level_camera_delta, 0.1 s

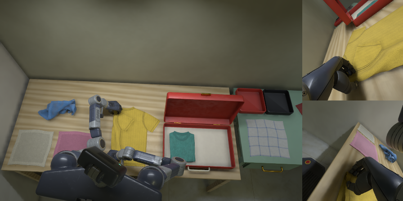R -212 1649 393, 0 100 0, -99 0 14, 24, tips 15 27 124, 21 66 125, 4 66 125, -13 67 122, -28 69 109. L -221 1653 756, 0 100 0, -98 1 -17, 24, tips 15 -27 125, 21 -65 125, 4 -66 125, -12 -67 122, -27 -69 110. Base. Camera 2450, 2 89 46, 100 -3 0

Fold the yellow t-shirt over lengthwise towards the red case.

R499502501500500500501t500500500i500500500m500500500r500500500l500500500 L500503500500500500501t500500500i500498501m500500500r500500500l500500500 B500500500
